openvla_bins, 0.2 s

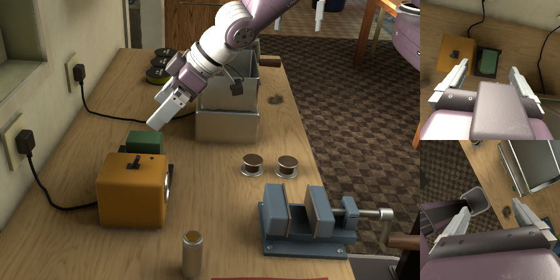R 230 -298 1073, -6 98 17, -94 -11 31, 94. L -99 -60 806, -66 63 42, 3 -53 85, 94. Camera 556, 4 -85 -53

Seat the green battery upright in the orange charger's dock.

128 128 128 128 128 128 255 135 121 123 128 128 128 255
